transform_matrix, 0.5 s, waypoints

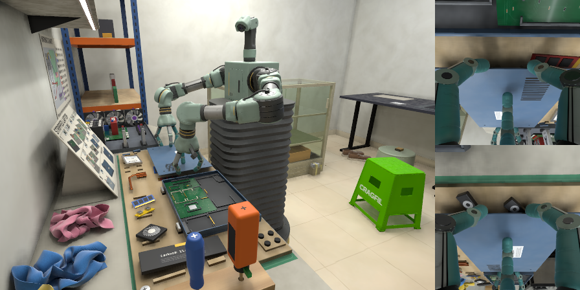R 465 -6 44, 0 25 -97, -86 49 13, 62, tips 0 -40 147, 35 17 146, -33 19 147. L 462 296 44, 0 -25 -97, 86 50 -12, 62, tips 0 40 147, 35 -17 147, -33 -19 147. Base. Camera 701 1207 467, -36 -87 -33, -92 38 0
right matrix: -0.506 -0.863 0.001 0.465 -0.834 0.489 0.253 -0.006 -0.219 0.127 -0.967 0.044; gripper: 0.062; thumb: 0.000 -0.040 0.147; index: 0.035 0.017 0.146; middle: -0.033 0.019 0.147
left matrix: -0.511 0.859 0.004 0.462 0.832 0.496 -0.247 0.296 -0.214 -0.123 -0.969 0.044; gripper: 0.062; thumb: 0.000 0.040 0.147; index: 0.035 -0.017 0.147; middle: -0.033 -0.019 0.147
base: 0.000 0.000 0.000

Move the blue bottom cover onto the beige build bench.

right matrix: -0.495 -0.869 0.000 0.452 -0.839 0.478 0.262 -0.011 -0.227 0.130 -0.965 0.082; gripper: 0.040; thumb: 0.000 -0.030 0.145; index: 0.022 0.012 0.144; middle: -0.021 0.013 0.144
left matrix: -0.501 0.865 0.008 0.451 0.837 0.487 -0.250 0.282 -0.220 -0.118 -0.968 0.083; gripper: 0.037; thumb: 0.000 0.032 0.146; index: 0.023 -0.014 0.144; middle: -0.024 -0.013 0.144
